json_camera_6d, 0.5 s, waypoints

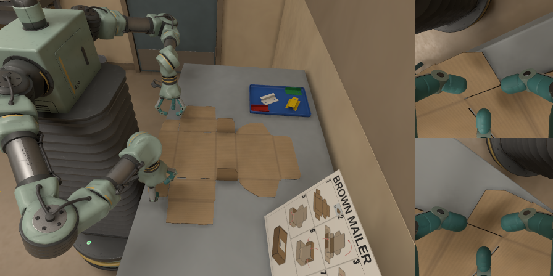R -168 166 892, 0 59 81, 3 -81 59, 43, tips 0 -30 132, 25 14 132, -25 15 132. L -155 -110 1161, -1 79 61, 3 -61 79, 43, tips 0 30 133, 26 -15 132, -26 -15 133. Base. Camera 802, 0 -70 -72
{"right": {"position": [-0.168, 0.166, 0.892], "rotation": [-1.000, -0.022, 0.019, 0.029, -0.807, 0.590], "gripper": 0.043, "thumb": [0.000, -0.030, 0.132], "index": [0.025, 0.014, 0.132], "middle": [-0.025, 0.015, 0.132]}, "left": {"position": [-0.155, -0.110, 1.161], "rotation": [-0.999, -0.027, 0.023, 0.035, -0.607, 0.794], "gripper": 0.043, "thumb": [0.000, 0.030, 0.133], "index": [0.026, -0.015, 0.132], "middle": [-0.026, -0.015, 0.133]}, "base": [0.000, 0.000, 0.000]}

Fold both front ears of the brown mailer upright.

{"right": {"position": [-0.167, 0.193, 0.933], "rotation": [-1.000, -0.022, 0.019, 0.029, -0.807, 0.590], "gripper": 0.044, "thumb": [0.000, -0.029, 0.132], "index": [0.025, 0.014, 0.132], "middle": [-0.026, 0.015, 0.132]}, "left": {"position": [-0.155, -0.066, 1.186], "rotation": [-0.999, -0.027, 0.023, 0.034, -0.607, 0.794], "gripper": 0.044, "thumb": [0.000, 0.030, 0.133], "index": [0.026, -0.015, 0.133], "middle": [-0.026, -0.015, 0.133]}, "base": [0.000, 0.000, 0.000]}
